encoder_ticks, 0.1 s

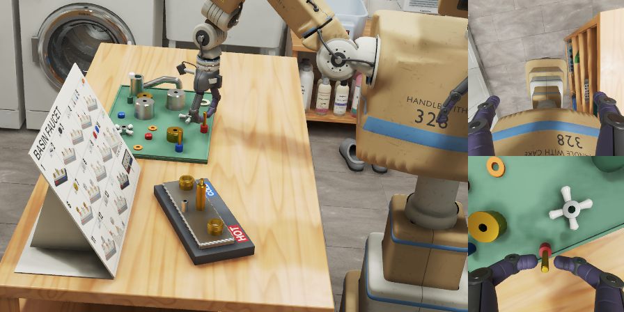R joints 17 139 -129 114 12 23 -92, -135 -595 904, 0 0 -100, -93 38 0, 19, tips 0 -18 130, 0 17 131. L joints 165 -12 -120 81 -41 77 -70, 284 -8 1186, 0 0 -100, 0 -100 0, 126, tips 0 75 146, 0 -74 147. Torso joints 469. Base. Camera 1666 -344 1810, -87 -8 -48, -13 99 8
2246,3626,583,3343,2182,2309,1004,19,0,-18,130,0,17,131,3922,1907,686,2970,1580,2921,1255,126,0,75,146,0,-74,147,469,0,0,2048

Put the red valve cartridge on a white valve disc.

2263,3605,576,3341,2180,2287,1004,19,0,-18,130,0,17,130,3922,1908,685,2970,1580,2921,1255,126,0,75,146,0,-74,147,469,0,0,2048
